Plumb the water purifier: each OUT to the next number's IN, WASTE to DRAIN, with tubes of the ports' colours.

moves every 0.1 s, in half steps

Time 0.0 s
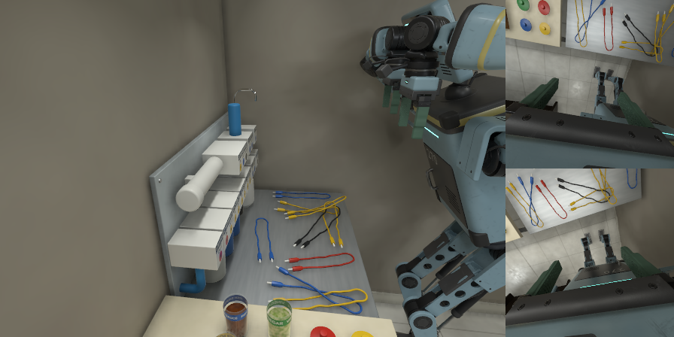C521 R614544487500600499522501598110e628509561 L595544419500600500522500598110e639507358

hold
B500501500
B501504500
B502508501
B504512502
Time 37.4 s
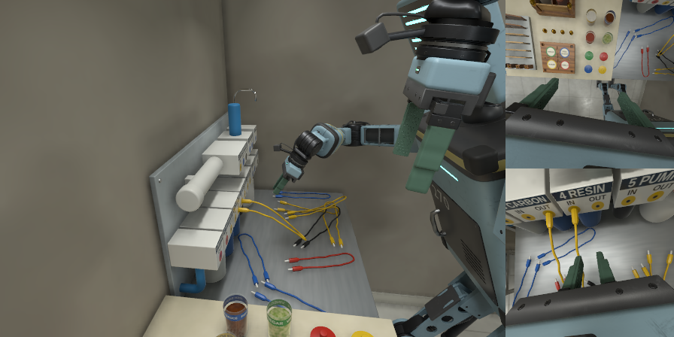C521 R519617489446584503505500600026e604579535 L548532333487599505533500594110e605508280

R575542594501486496500
R573542596498486498500
R571540593498486498500
R571542593500486498500
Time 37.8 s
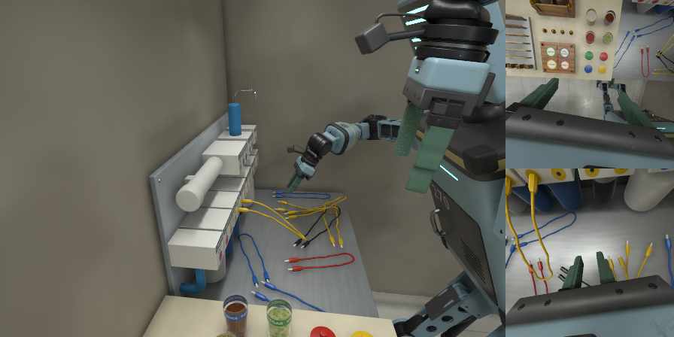C521 R535626509447585497494500600026e630575545 L548532333487599505533500595110e605508280

R563550582500486498500
R553564568500486498500
R534588543500488498500
R515602520500488498500
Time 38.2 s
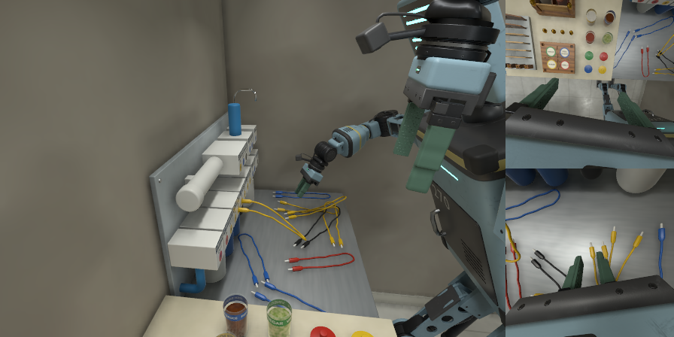C521 R545643522449586492484500599026e643571547 L548532333487599505533500595110e605508280

R506588503500490498500
R502560500500494500500
R500530500500496500500
hold
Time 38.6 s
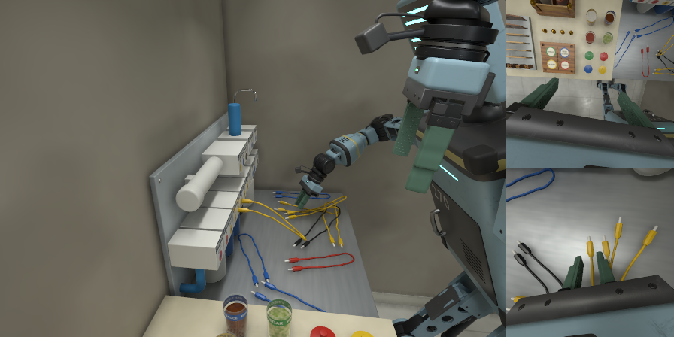C521 R545654522450586490479500598026e641576547 L548532333487599505533500595110e605508280

R500500500
hold
R498502500
R490520497501504496500
R480538495501510492500e463524493
R473552494501510492500e453530489
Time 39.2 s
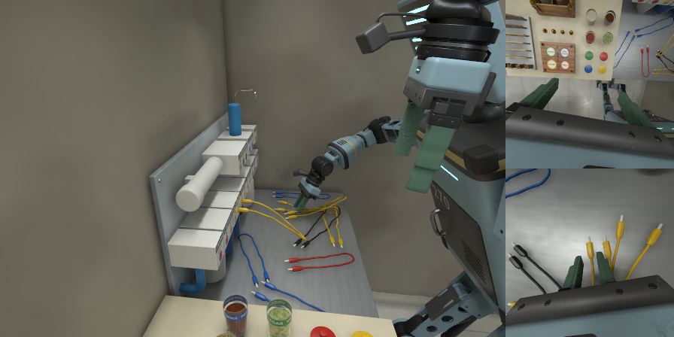C521 R542659521452588492484500599026e634580545 L548532333487599505533500595110e605508280

R472552496501508492500
R482542497
R490524499
R496510499
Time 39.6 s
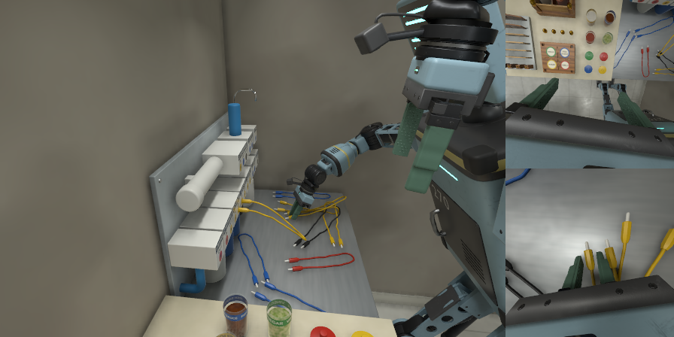C521 R538667521455589493486500599026e630584544 L548532333487599505533500595110e605508280

hold
hold
R500500500500502500474
hold
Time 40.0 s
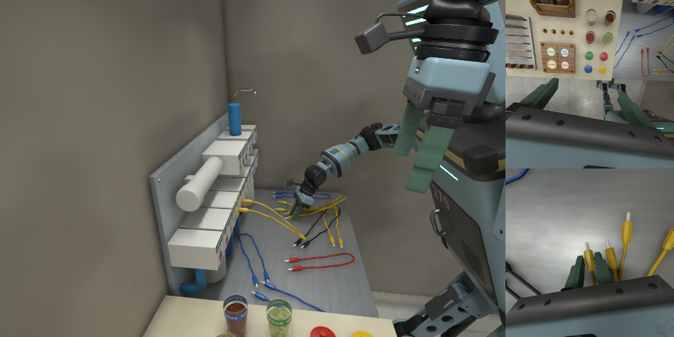C521 R538667521455589494487500599015e630584543 L548532333487599505533500595110e605508280

hold
hold
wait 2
R504476501
R506450501
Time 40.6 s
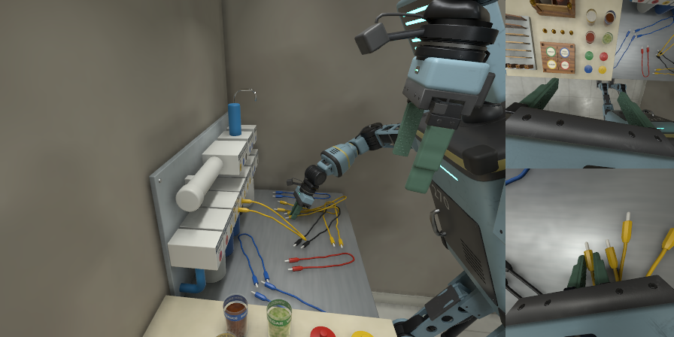C521 R538666521455589494487500599014e630583544 L548532333487599505533500595110e605508280

R506428503
R506416501
R504410503
R502412502500500500500
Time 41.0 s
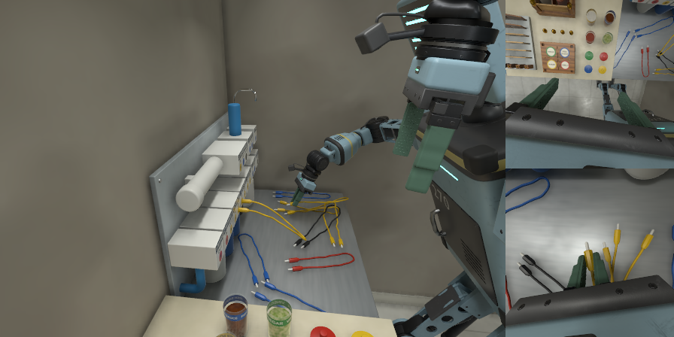C521 R540648521454589494487500599014e635576546 L548532333487599505533500595110e605508280

R503414507500500502500
R507414509499502506500
R510416514499502508500
R512416516499502508500
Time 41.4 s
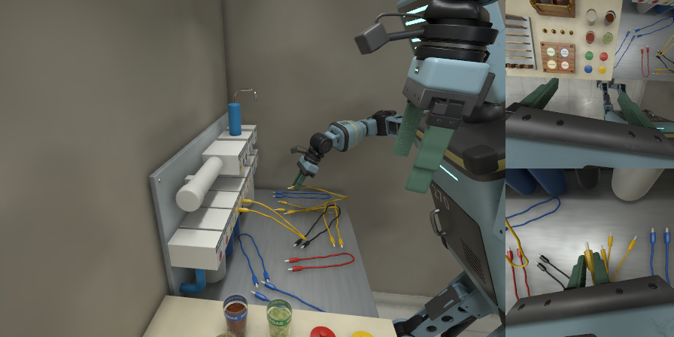C521 R541629523451587494488500599014e642570547 L548532333487599505533500595110e605508280

R512416518499504508500
R511416520499504508500
R511416520499504508500
R514414518499504510500
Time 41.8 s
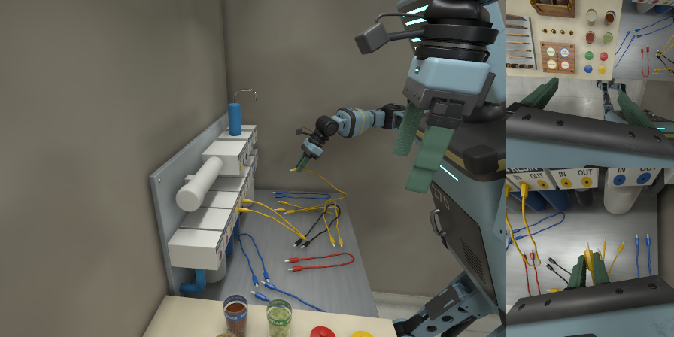C521 R544610527446584495491500600014e649564548 L548532333487599505533500595110e605508280

R514414518501504510500
R513412520501504508500
R513408520499506510500
R515402522499508510500
